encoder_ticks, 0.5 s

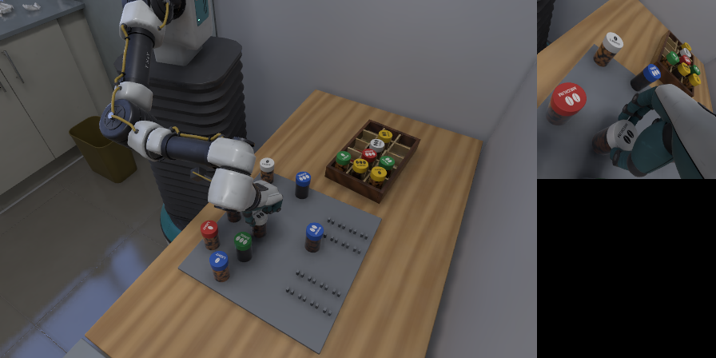R joints 19 60 79 94 -94 -78, 404 -494 89, 1 0 -100, 29 96 0, 35, tips 15 21 124, 24 71 125, 6 72 126, -10 40 62, -21 39 56. Torso joints 343. Base. Camera 576 -980 757, -20 66 -72, 96 28 0
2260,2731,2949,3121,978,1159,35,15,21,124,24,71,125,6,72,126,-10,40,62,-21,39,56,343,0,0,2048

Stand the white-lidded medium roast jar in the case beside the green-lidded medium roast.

2340,2695,3086,3058,986,1443,20,16,33,122,23,64,125,6,65,124,-10,41,58,-21,40,52,343,0,0,2048
